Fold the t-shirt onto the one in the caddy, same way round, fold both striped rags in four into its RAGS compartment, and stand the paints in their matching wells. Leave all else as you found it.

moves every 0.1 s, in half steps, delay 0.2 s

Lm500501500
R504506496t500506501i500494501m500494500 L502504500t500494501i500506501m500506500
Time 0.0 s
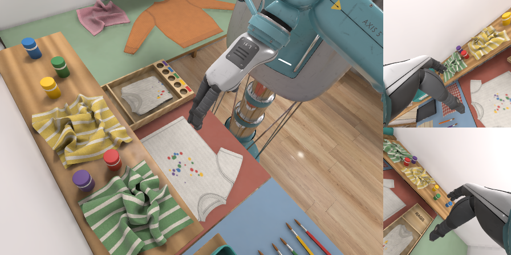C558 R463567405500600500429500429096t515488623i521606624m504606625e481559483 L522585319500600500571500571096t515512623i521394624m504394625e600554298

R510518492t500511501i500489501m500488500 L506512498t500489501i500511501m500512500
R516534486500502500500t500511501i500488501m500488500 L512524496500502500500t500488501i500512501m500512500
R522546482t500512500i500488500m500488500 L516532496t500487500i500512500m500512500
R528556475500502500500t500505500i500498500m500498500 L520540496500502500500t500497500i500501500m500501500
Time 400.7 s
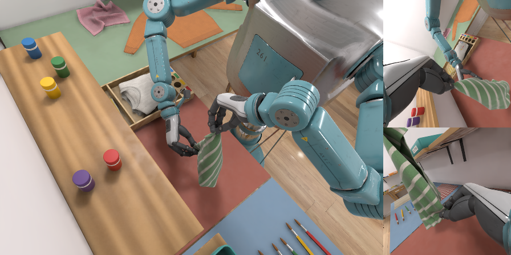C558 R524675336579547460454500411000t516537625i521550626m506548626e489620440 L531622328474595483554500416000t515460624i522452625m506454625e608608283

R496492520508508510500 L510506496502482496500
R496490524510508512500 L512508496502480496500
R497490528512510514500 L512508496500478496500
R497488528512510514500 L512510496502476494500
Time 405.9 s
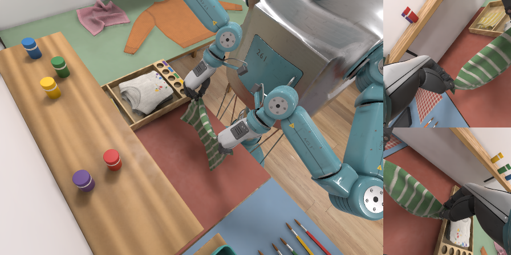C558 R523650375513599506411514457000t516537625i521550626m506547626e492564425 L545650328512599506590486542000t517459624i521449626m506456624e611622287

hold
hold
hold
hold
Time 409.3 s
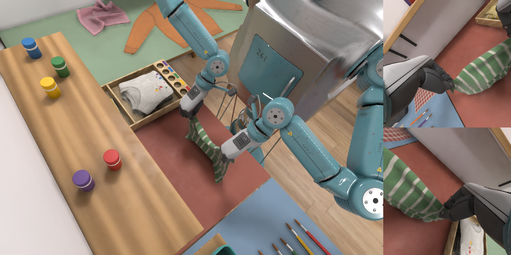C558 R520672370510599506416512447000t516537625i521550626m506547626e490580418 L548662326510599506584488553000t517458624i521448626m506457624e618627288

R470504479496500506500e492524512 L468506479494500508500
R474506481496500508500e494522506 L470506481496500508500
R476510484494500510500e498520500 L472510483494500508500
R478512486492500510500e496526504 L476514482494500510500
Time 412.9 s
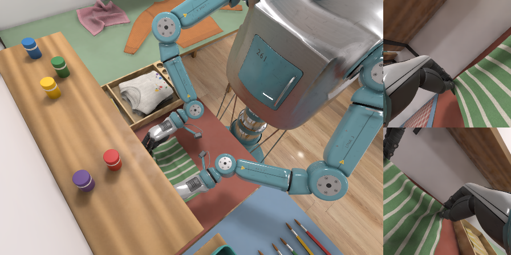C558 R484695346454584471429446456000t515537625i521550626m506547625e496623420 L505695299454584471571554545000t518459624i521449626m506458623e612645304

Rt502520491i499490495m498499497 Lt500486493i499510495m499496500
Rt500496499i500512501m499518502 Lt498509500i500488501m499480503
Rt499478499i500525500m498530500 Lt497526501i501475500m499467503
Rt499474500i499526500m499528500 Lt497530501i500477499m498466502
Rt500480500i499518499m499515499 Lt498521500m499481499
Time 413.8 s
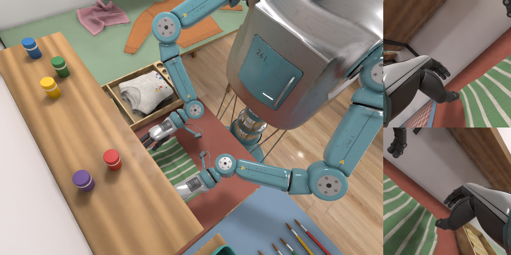C558 R484695346454584471429446456050t515514625i521578626m504578625e496623420 L505695299454584471571554545050t515486624i521422625m504421625e612645304

Rt500501500
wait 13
R502500502502500498500t500502500i500499500m500499500 L502500502502500498500t500497499i500502500m500501500
R502500502504500494500t501508499i500495499m500497499 L506500504504500494500t501493499i500504500m500502500
R502500504508500490500t500502500i500498500m500499500 L510500504506500490500t500499500i500501500m500501500
R502502504510500486500t500508499i500494499m500496499 L512502506510500486500
R504504506510500484500t500498500i500500501m500499500 L514502508512502484500
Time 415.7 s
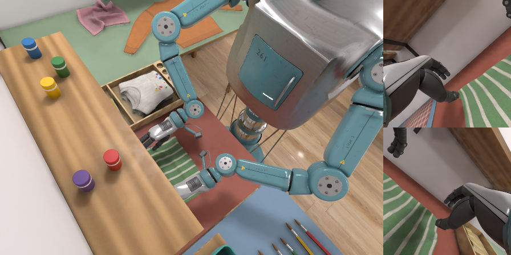C558 R484695346456585472428448455046t515517625i521578625m504578625e495622421 L506695299456585472572552546047t515483624i521422625m504421625e612645304

R504504506510500482500t500498500i500501500 L516504510512502482500
R504504506512500482500i500502500e490478504 L516506510512500482500
R504506508512500482500 L516506510512500482500
R502508508512500482500 L516508510512500482500
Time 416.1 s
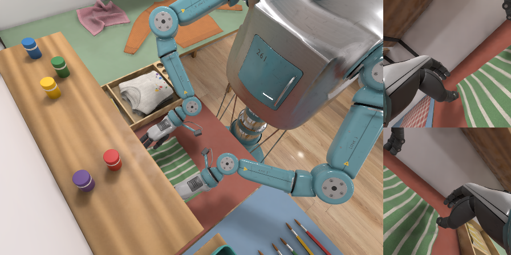C558 R485696348466592478422460451042t515519624i521576626m504576625e493619423 L509696301466592479578540549047t515484625i521422625m504422625e612642301

R502510508512498482500 L516510510512500482500
R504510506512498482500 L516510510512500482500
R504510508512498482500 L518512512512500482500
R504512508512500482500 L518514512512500482500
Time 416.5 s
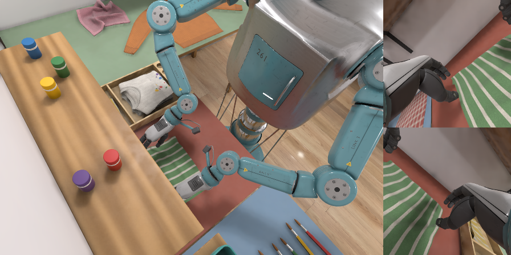C558 R486698350479597487418475448044t515517624i521576625m504576625e492616424 L513698303479597487582525551047t515484625i521422625m504422625e611640299

R504516508512500482500e496488496 L516516510512500482500
R502520506512498484500 L512520508510500482500
R500522504510498486500 L508524506510500484500e484492500
R500522502506500490500 L504522504
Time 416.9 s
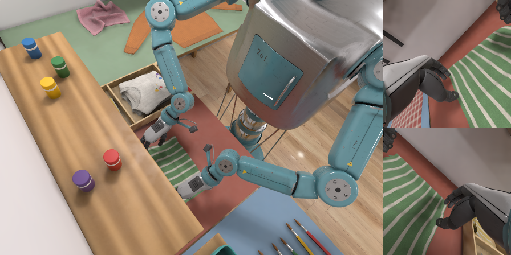C558 R488701352492600495416491446044t515517624i521576625m504576625e491614424 L518701306492600496584509553047t515484625i521422625m504422625e610638298

R502524502 L502522502
R502522500 L502522502500500498500
R500518500 L500514500
R500510500 L500508498
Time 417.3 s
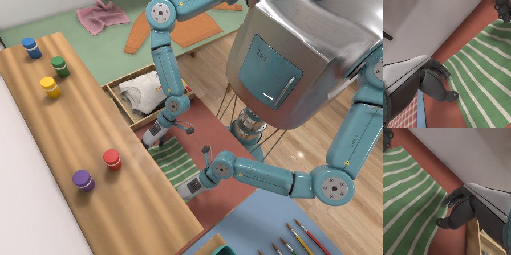C558 R488706352500600500416500445044t515517624i521576625m504576625e491615423 L519706307499600500585501553047t515484625i521422625m504422625e608638299

hold
L500500500
hold
hold
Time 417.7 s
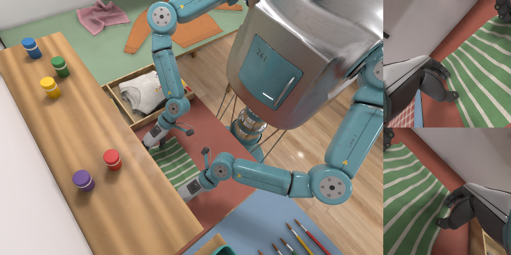C558 R488708352500600500416500445044t515517624i521576625m504576625e492617423 L519708307500600500585500553047t515484625i521422625m504422625e608639299

R500502500 L500502500
R500504500 L500506500
R500506500 L500508500
R500506500 L500508500
R500506500 L500508500
R500506500 L500508502
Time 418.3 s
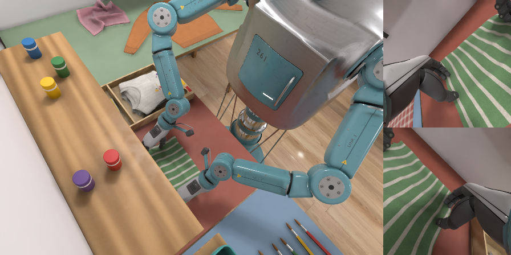C558 R488709352500600500416500445044t515517624i521576625m504576625e492617422 L519710307500600500585500553047t515484625i521422625m504422625e608639300

R500506500 L500508502
R500506500 L500510500
R500506500
Lt501500500
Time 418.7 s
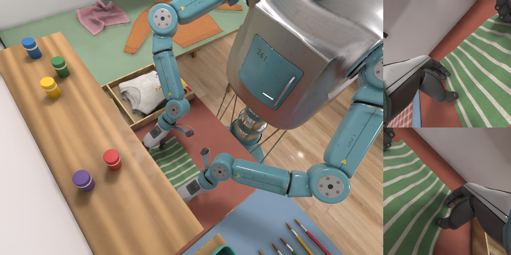C558 R488710352500600500416499445044t515517624i521576625m504576625e493618422 L519710307500600500585500553048t514485625i521422625m504422625e607639300

Rm500501500
Lt502500500
Rt500503500i500498500m500498500 Lt501497500i500503500m500502501
Rt500505500i500496500m500496500 L502508500t501495500i500505500m500504500
R500506500502498498500i500496500 Lm500505500
R498508500i500496500m500496501 L502508500502500498500t501495500i500505500m500505500
Rt500504500i500496500m500497501 Lt501495500i500505500m500505500
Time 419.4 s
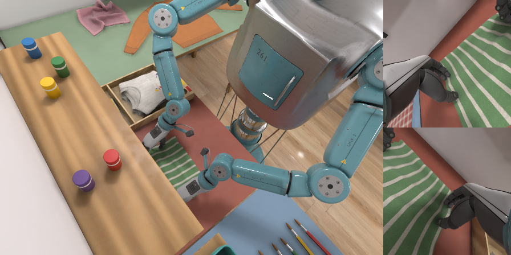C558 R489710352500600500416500445039t515519624i521574625m504573625e493618422 L519710307500600500585500553044t514484624i521425625m504425625e607639300

R500506502t500504500i500496500m500496501 Lt501496500i500505500m500504500
Rt500504500i500496500m500496500 Lt500496500i500505500m500504500
R502508502t500504500i500496500m500496500 Lt500495500i500505500m500504500
Rt500504500i500496500m500496500 L504510500i500505500m500504500
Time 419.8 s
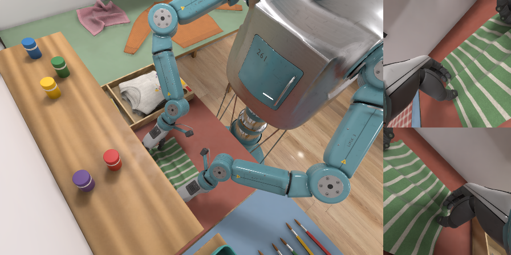C558 R488710352500600500417500445031t515523624i521569625m504569625e493618422 L519710307500600501585500553034t515480624i521430625m504430625e607639300

Rt500505500i500496500m500496501 Lt500495500i500505500m500504500
Ri500496500m500496501 Lt500495500i500505500m500504500
Rt500505500i500496500m500496500 Lt500495500i500505500m500504500
Rt500505500i500496500m500496500 L502508498t500494500i500505500m500504500
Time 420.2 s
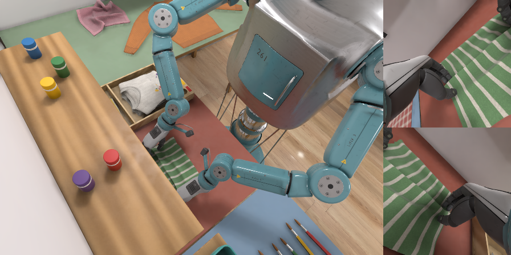C558 R489710352500600500417500445022t515527624i521565625m504563625e493618422 L519710307500600501585500553025t515476625i521436625m504435625e607639300

Rt500505500i500496500m500496500 Lt500494500i500505500m500504500
Rt500505500i500496500m500496501 Lt500494500i500505500m500504500
Rt501505500i500496500m500496501 L502510500t500494500i500505500m500504501
R498506502t501505500i500496500m500496500 Lt501494500i500505500m500504501
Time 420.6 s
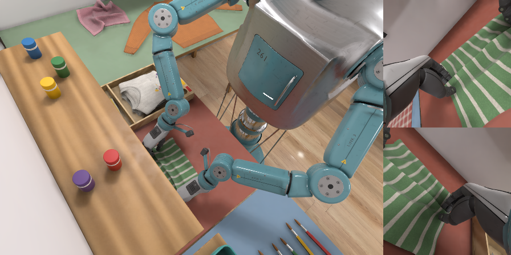C558 R489710352500600500417501445013t515531625i521560625m504558625e493618422 L519710307500600501585499553014t515470625i521442625m504440625e607639300

Rt500506500i500495500m500495500 L502508500t501494500i500506500m500505500
Rt500506500i500495500m500495500 Lt501493500i500506500m500505500
R500508502t500507499i500494500m500495500 Lt500493499i500507498m500506499
Rt500502499i500494499m500495500 Lt500497499m500506500
